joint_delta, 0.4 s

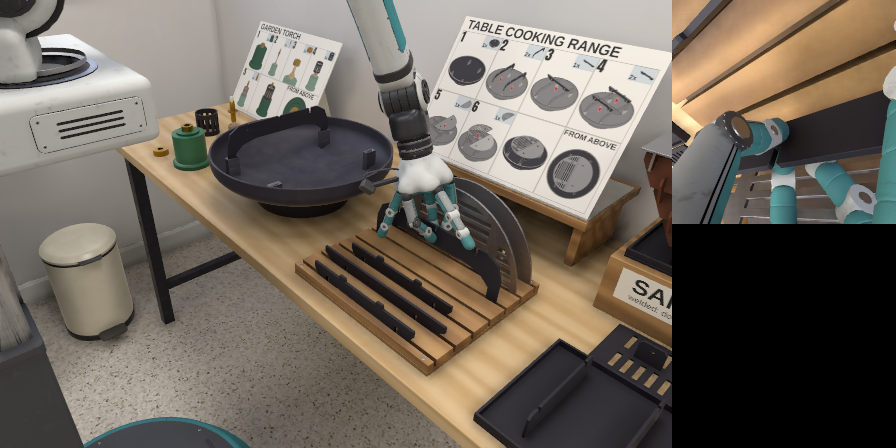R joints 16 59 96 -52 25 30, 585 -232 65, 5 -36 -93, 100 4 4, 2, tips 0 -8 145, 103 -34 138, 6 7 146, -6 7 146, -103 -33 138. Torso joints 837. Base. Camera -51 -716 568, 54 65 -53, 77 -63 1

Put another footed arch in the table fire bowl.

R499497502501501500502t500519486i497501503m488485487r512485487l503501503 B500500500
